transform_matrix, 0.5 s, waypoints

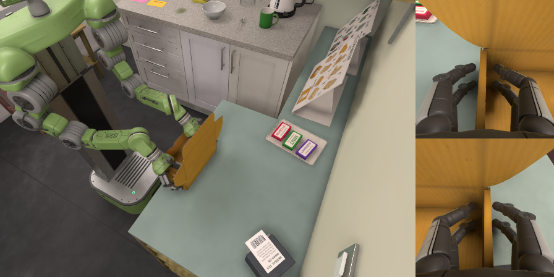R 591 -126 31, 74 -9 -67, -6 -100 7, 28, tips 19 -22 146, 18 22 146, -18 21 146, -18 -22 146. L 605 99 33, 76 -3 -65, -5 -100 -2, 30, tips 18 22 147, 18 -24 147, -18 -23 146, -18 23 147. Base. Camera 940 -464 976, -31 50 -81, 88 48 -4
right matrix: 0.674 -0.055 0.737 0.591 0.013 -0.996 -0.086 -0.126 0.739 0.067 -0.671 0.031; gripper: 0.028; thumb: 0.019 -0.022 0.146; index: 0.018 0.022 0.146; middle: -0.018 0.021 0.146; ring: -0.018 -0.022 0.146
left matrix: 0.653 -0.054 0.755 0.605 -0.047 -0.998 -0.030 0.099 0.755 -0.016 -0.655 0.033; gripper: 0.030; thumb: 0.018 0.022 0.147; index: 0.018 -0.024 0.147; middle: -0.018 -0.023 0.146; ring: -0.018 0.023 0.147
base: 0.000 0.000 0.000

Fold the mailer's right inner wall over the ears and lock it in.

right matrix: 0.650 -0.065 0.757 0.594 0.015 -0.995 -0.099 -0.127 0.760 0.076 -0.645 0.035; gripper: 0.012; thumb: 0.019 -0.015 0.146; index: 0.018 0.013 0.147; middle: -0.018 0.014 0.146; ring: -0.018 -0.016 0.147
left matrix: 0.653 -0.052 0.755 0.606 -0.046 -0.999 -0.029 0.100 0.756 -0.016 -0.655 0.046; gripper: 0.075; thumb: 0.018 0.048 0.147; index: 0.018 -0.047 0.147; middle: -0.018 -0.047 0.147; ring: -0.018 0.047 0.147
